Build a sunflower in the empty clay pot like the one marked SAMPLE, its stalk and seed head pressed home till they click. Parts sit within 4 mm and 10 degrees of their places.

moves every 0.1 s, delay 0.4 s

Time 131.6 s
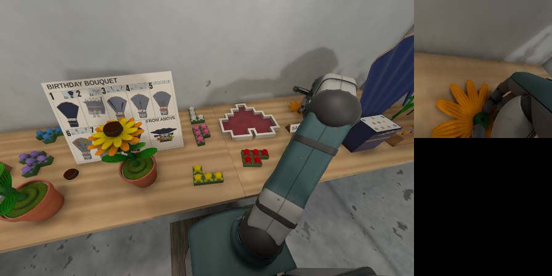C549 R629627411493599507567500574011t517528606i518564608m506544574e568553313 E488549

Rt500499500m500500497
Rt500500501i500498499
hold
hold
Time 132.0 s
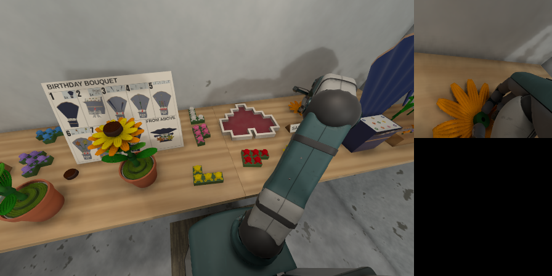C549 R629627411493599507567500574009t517529606i518563608m506544574e568553313 E488549

hold
hold
hold
hold
hold
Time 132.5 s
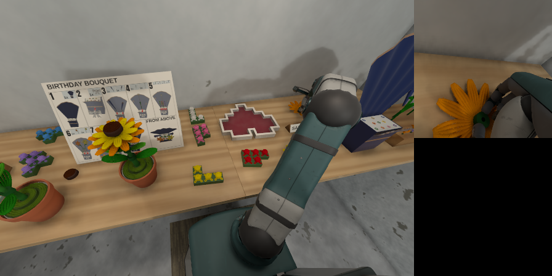C549 R629627411493599507567500574009t517529606i518562607m506544571e568553313 E488549

hold
R496490500
R491479499500499500500
R480471499500497500500
R469472499500495500500
R460478499500494500500
R456484499500494500500t500501499i500498500m500500499
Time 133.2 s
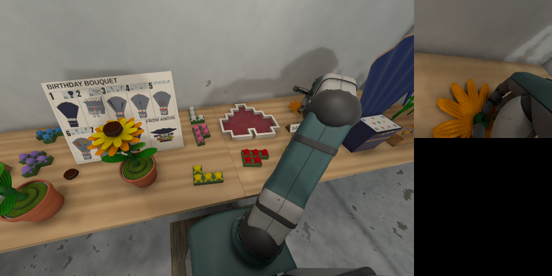C549 R628626411492599507567500574009t517529607i518562607m506544571e567553313 E488549

R454490499499493500500
R455494499499493500500
R460497499500494500500
R468498500500495501500
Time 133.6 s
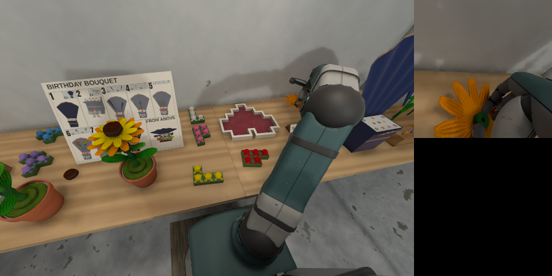C549 R616615411493599507562499578009t517529607i518562607m506544571e560547308 E488549

R482499500
R493499501
hold
hold
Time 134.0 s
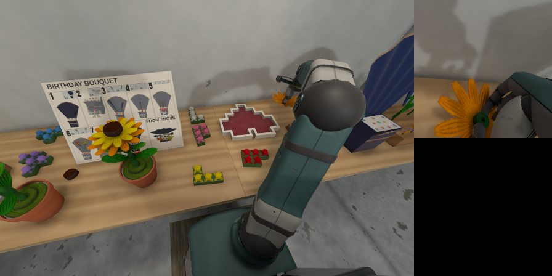C549 R601612410492600506555500583009t517529606i518562608m506544570e553542302 E488549

hold
hold
B496500500
B484500500
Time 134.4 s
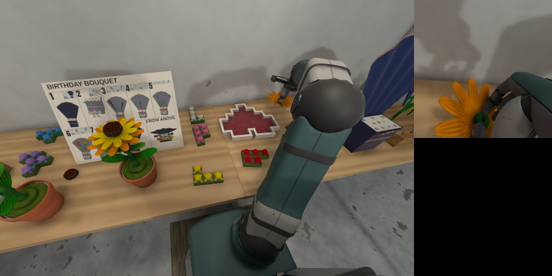C549 R594612410491599505552500585009t517529606i518562608m506544570e551541301 E488549

B468500500
B458500500
B460500500
B471500501
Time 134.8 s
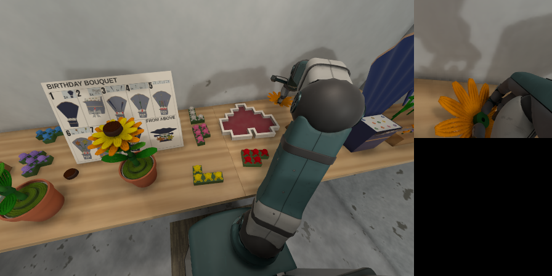C549 R594612410491599505552500585009t517529606i518562608m506544570e551541302 E488549

R499501501 B487500501
hold
hold
hold
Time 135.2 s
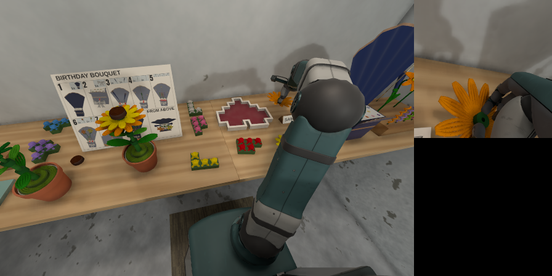C549 R594612410491599505553500585009t517529606i518562608m506544570e551541303 E488549

hold
hold
hold
R500497500
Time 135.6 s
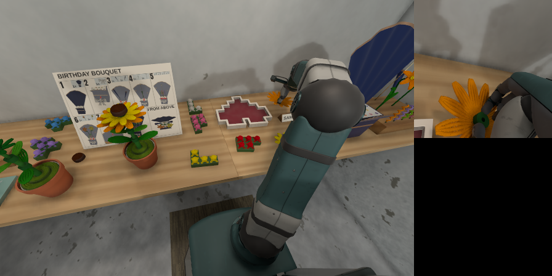C549 R594612410491599505552500585009t517529606i518562608m506544570e551541301 E488549

R500493500e500493500
R500489500e500488500
R500485500e500483500
R500482500e500481500
R500477500e500478500
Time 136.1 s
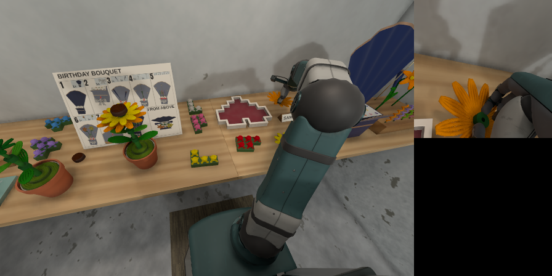C549 R594612410491599505552500585009t517529606i518562608m506544570e551541301 E488549

R500474500e500478499
R500473500e500478499
R500475500e500478499
R500478500e500478500
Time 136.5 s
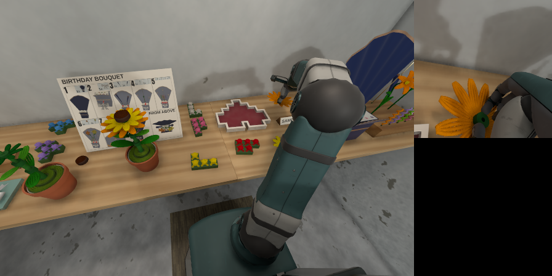C549 R594612410491599505552500585009t517529606i518562608m506544570e551541301 E488549

R500479500e500479500
R500481500e500479500
R500480500e500479500
R500478500e500479500
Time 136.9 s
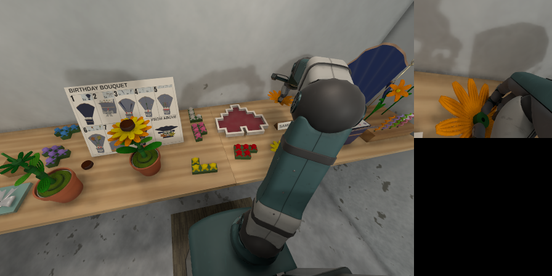C549 R594610410491599505552500585009t517529606i518562608m506544570e551541301 E488549

R500478500e500479500
R500480500e500479500
R500479500e500479500
R500479500e500479500
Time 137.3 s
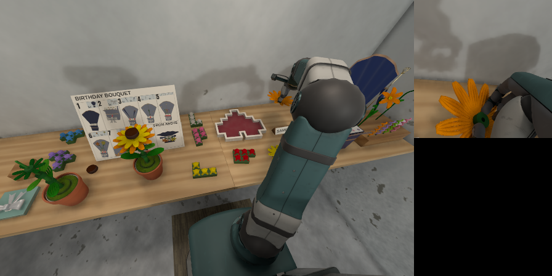C549 R594610410491599505552500585009t517529606i518562608m506544570e551541301 E488549

R500479500e500479500
R500479500e500479500
R500479500e500479500
R500480500e500479500
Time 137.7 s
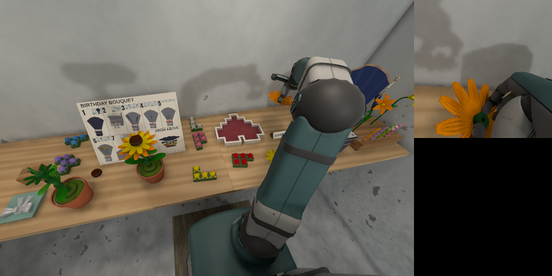C549 R594610410491599505552500585009t517529606i518562608m506544570e551541301 E488549

R500480500e500479500
R500479500e500479500
R500478499e500479500
R500478500e500479500
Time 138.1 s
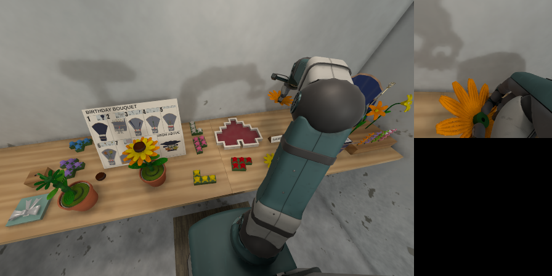C549 R594610410491599505552500585009t517529606i518562608m506544570e551541301 E488549

R500480500e500479500
R500480500e500479500
R500479500e500479500
R500478500e500479500
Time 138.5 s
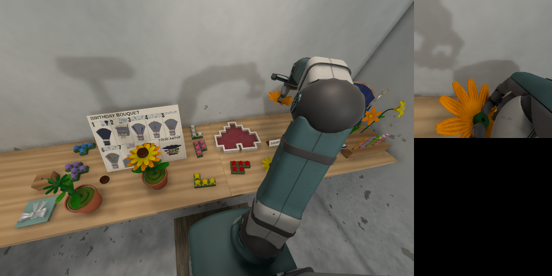C549 R594610410491599505552500585009t517529606i518562608m506544570e551541301 E488549

R500479500e500479500
R500480500e500479500
R500483500e500479501
R500487500e501481501
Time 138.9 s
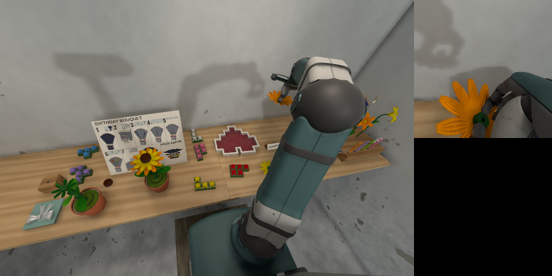C549 R594610410491599505552500585009t517529606i518562608m506544570e551540301 E488549

R500491500e500488501
Re500495500
hold
hold
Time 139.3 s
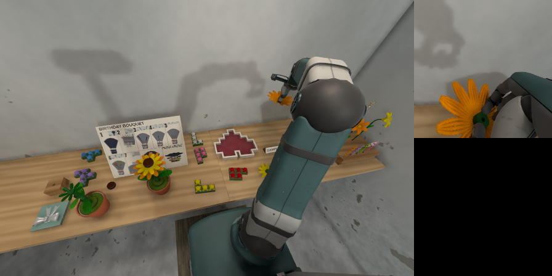C549 R594611410491599505552500585009t517529606i518562608m506544570e551541301 E488549

R489495498500498500500
R476492495500496500500
R460493492500493500500
R449496492500491500500
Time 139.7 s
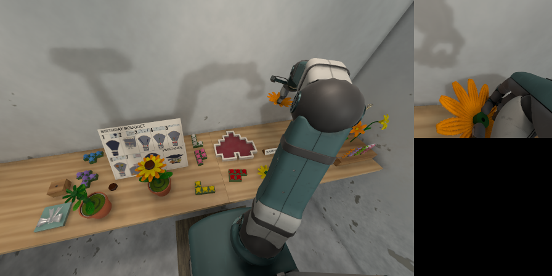C549 R594612410491599505552500585009t517529606i518562608m506544570e551541301 E488549

R443498491500490500500
R442499490500490500500
R441500489500489501500
R441501489499489501500
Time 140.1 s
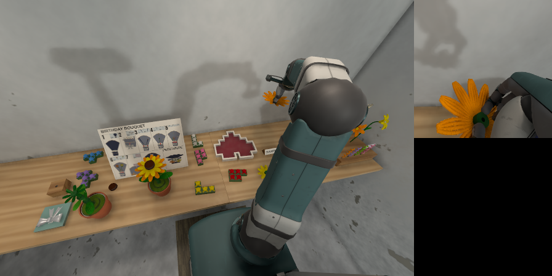C549 R585610408491599505548500588009t517529606i518562608m506544570e548539298 E488549

R441502489499489500500
R440502488500488500500
R439503487500488500500
R440503486499488501500
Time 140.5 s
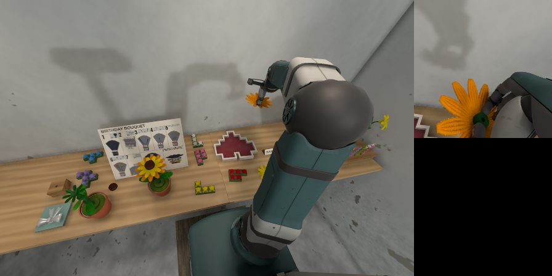C549 R562610404491600504534499594009t517529606i518562608m506544570e541536290 E488549

R440504485499488501500
R440503484500487500500
R440504483500487500500
R440504482500487501500
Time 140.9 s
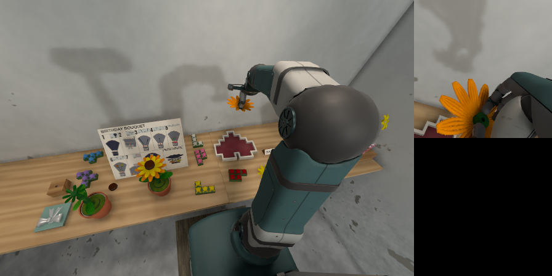C549 R538611398491600502518499598009t517529606i518562608m506544570e537534283 E488549

R441505481500487501500
R441504480500486500500
R441505479500486500500
R441505479500487501500
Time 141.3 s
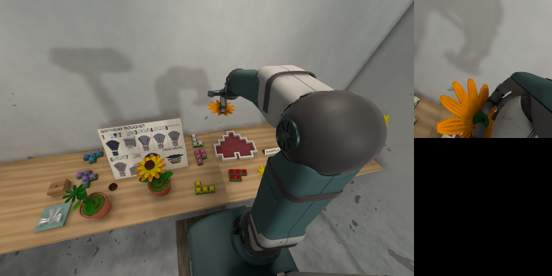C549 R515612392491600500499500600009t517529606i518562608m506544570e535534280 E488549

R442505477499487501500
R442505476499487501500
R442505476500487501500
R443506475500487501500
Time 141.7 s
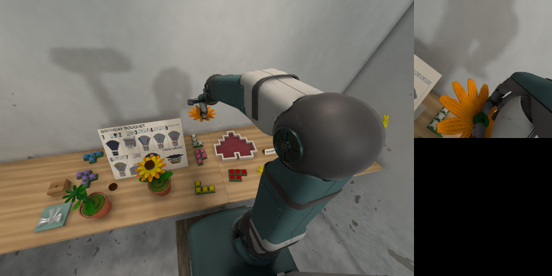C549 R492614384491600498480500598009t517529606i518562608m506544570e533534278 E488549

R444506473500487500500
R444506472500487500500
R444506471500487501500
R445506470500488501500
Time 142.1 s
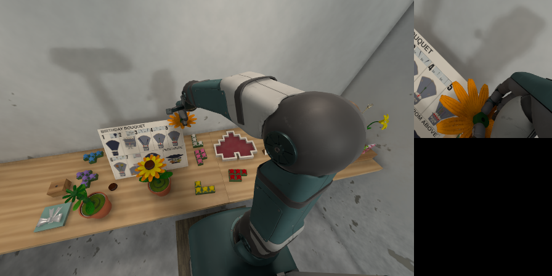C549 R469617375491600496462500592009t517529606i518562608m506544570e530534280 E488549

R446506469500488501500
R447506468500488501500
R447505467500488501500
R448506466500489500500
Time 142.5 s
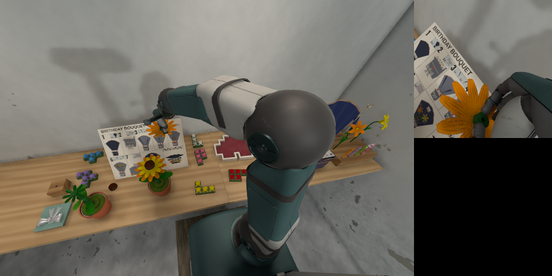C549 R448619364492600495445500584009t517529606i518562608m506544570e524535282 E488549

R449506465499489500500
R450506464500489501500i501497499
R451506463500490501500
R452507463500490501500
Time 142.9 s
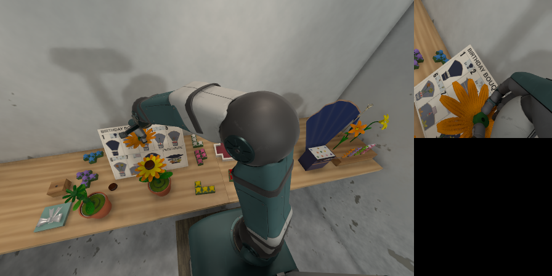C549 R426622352493600494431500573009t517529606i518562608m506544570e516537284 E488549

R453507462500490501500
R453507461500490501500
R454507460500491501500
R455508459500491500500
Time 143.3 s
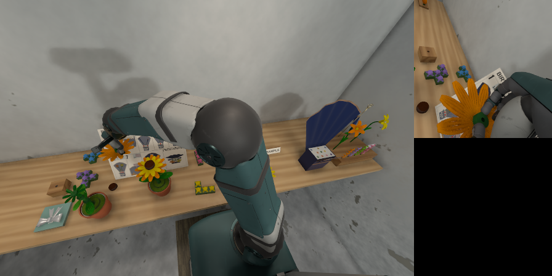C549 R406624338494600492421500561008t517529606i518561608m506544570e506541286 E488549

R457509459500491500500
R459509461500492501500
R467510468500494501500
R477510478500496501500
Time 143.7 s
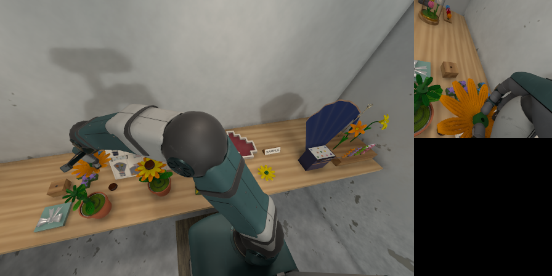C549 R390627325495600492414500551008t517529606i519561608m506544570e494546285 E488549

R488506488
R496502495
hold
R500500499
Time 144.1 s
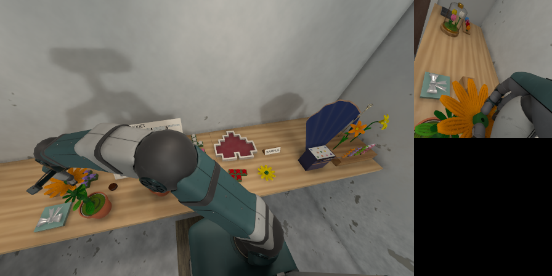C549 R371631308497600491408500539008t517529606i519561608m506544570e483554283 E488549

R500500499500500500500
hold
R500500500
R499502500
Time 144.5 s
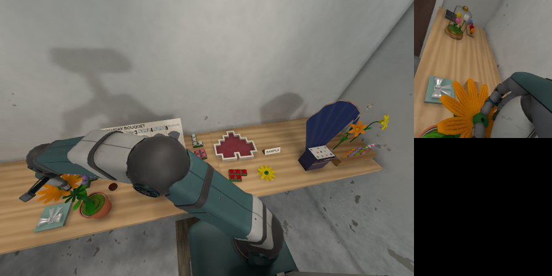C549 R368633305496599491407500537008t517529606i519561608m506544570e480555282 E488549

R498505500
R499507500
R500507500
R501505500
R501503500
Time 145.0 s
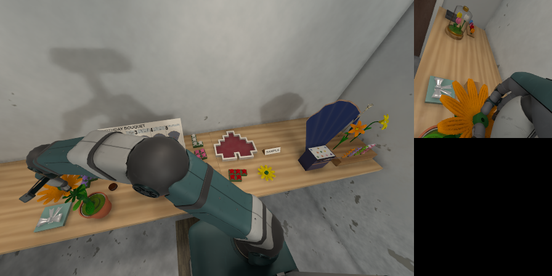C549 R368633305496599491407500537008t517529606i519561608m506544570e480556282 E488549

R500502500
R500503500
hold
R500504500
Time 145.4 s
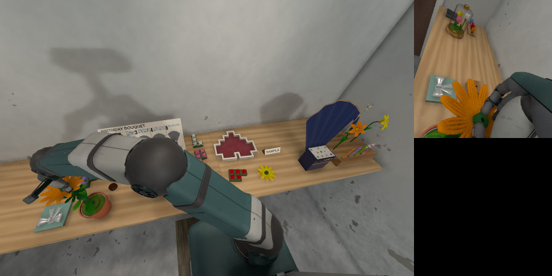C549 R368636305496599491407500537008t517529606i519560608m506544570e479557282 E488549

hold
hold
R501500500
R501497500
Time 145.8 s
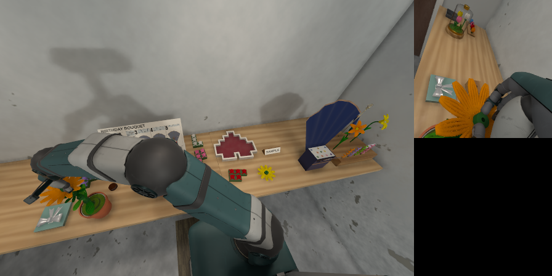C549 R367636305496599491407500537008t517529606i519561608m506544570e479557282 E488549

R500495500
R500493500
R500495500
hold
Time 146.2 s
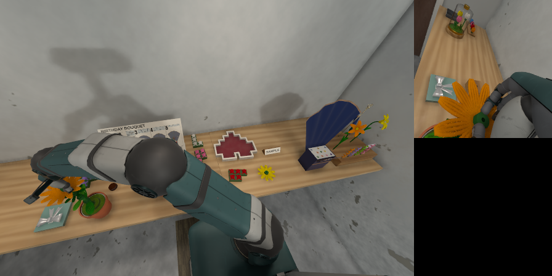C549 R368636305496599491407500537009t517529606i519561608m506544570e479557282 E488549

hold
hold
R500502500
R500503500
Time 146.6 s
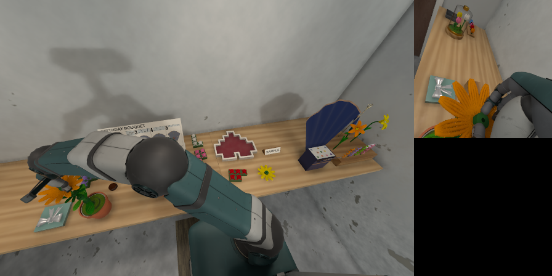C549 R367634305496599491407500537008t517529606i519561608m506544570e480556282 E488549

R500504500
R500503500
R500503500
R500503500
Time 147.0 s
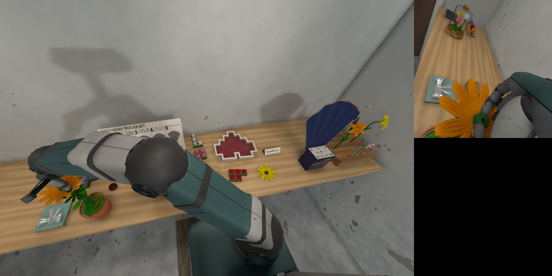C549 R367635305496599491407500537008t517529606i519561608m506544570e480556282 E488549

hold
R500503500
hold
hold
